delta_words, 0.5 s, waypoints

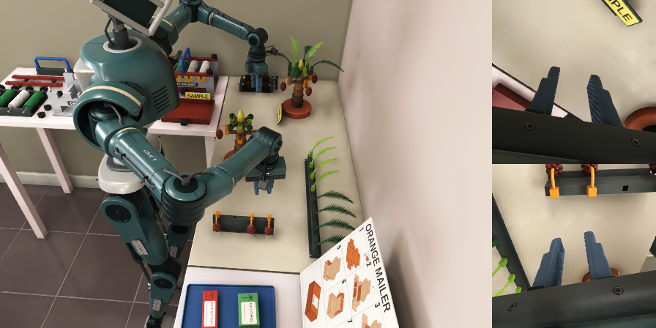R 52 816 810, -2 99 15, -99 0 -12, 26. L 45 812 1392, 0 100 1, 39 1 -92, 35. Base. Camera 1823, 0 66 75, 100 0 0

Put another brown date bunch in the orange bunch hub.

R right 21 down 55 near 40 tipaway 4 cw 12 L right 0 B500500500
